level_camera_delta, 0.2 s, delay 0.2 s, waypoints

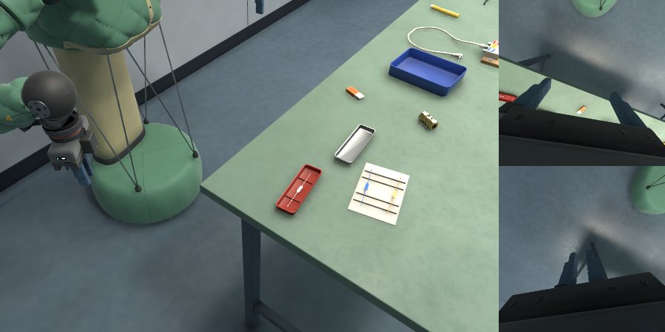R -356 630 595, 0 100 0, -4 0 100, 18. L 51 482 1117, 0 100 0, 47 0 88, 110. Camera 751, -1 71 70, 100 1 0

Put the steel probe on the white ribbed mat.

R546527509500486501500 L501501500500500500500
